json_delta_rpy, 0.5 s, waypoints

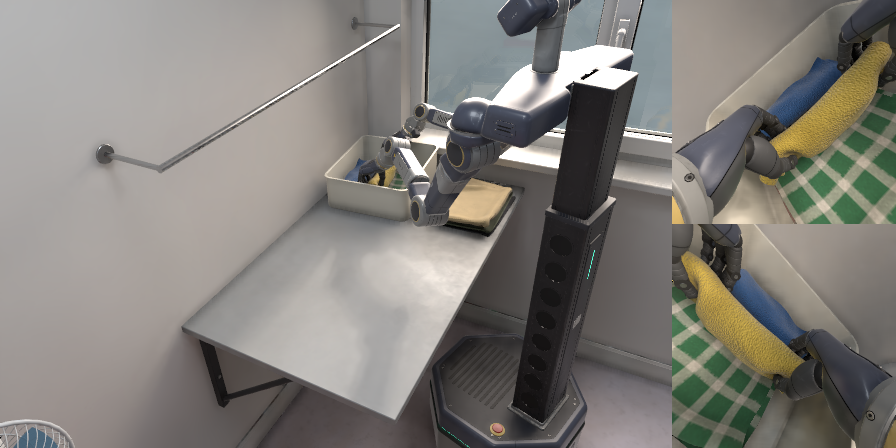R 669 -177 825, 2 4 -100, 81 59 3, 17, tips 16 34 124, 21 66 125, 4 65 125, -12 61 122, -27 63 109. L 612 -10 828, 7 -11 -99, -99 -12 -6, 23, tips 16 -25 125, 21 -64 125, 4 -63 125, -12 -58 122, -28 -59 109. Base. Camera -543 1229 1808, 62 -55 -56, -70 -71 -7

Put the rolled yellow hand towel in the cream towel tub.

{"right": {"position": {"x": 13.0, "y": 2.9, "z": -17.8}, "rotation": {"roll": -2.0, "pitch": 0.9, "yaw": -0.2}, "grip": 0.02, "thumb": {"thumb_x": -0.6, "thumb_y": 3.3, "thumb_z": -1.6}, "index": {"index_x": -0.3, "index_y": -4.0, "index_z": -1.0}, "middle": {"middle_x": 0.5, "middle_y": -0.3, "middle_z": -0.3}, "ring": {"ring_x": 0.0, "ring_y": -0.6, "ring_z": 0.0}, "little": {"little_x": 0.4, "little_y": 0.7, "little_z": 0.0}}, "left": {"position": {"x": 12.3, "y": 5.1, "z": -17.3}, "rotation": {"roll": 0.5, "pitch": 2.1, "yaw": 0.4}, "grip": 0.08, "thumb": {"thumb_x": -1.0, "thumb_y": -3.7, "thumb_z": -0.4}, "index": {"index_x": -0.3, "index_y": 1.8, "index_z": -1.0}, "middle": {"middle_x": 0.0, "middle_y": 0.1, "middle_z": -0.6}, "ring": {"ring_x": 0.3, "ring_y": 0.4, "ring_z": 0.2}, "little": {"little_x": 0.1, "little_y": 0.0, "little_z": 0.0}}, "base": {"forward": 0.0, "left": -0.1, "turn_left": 0.0}}
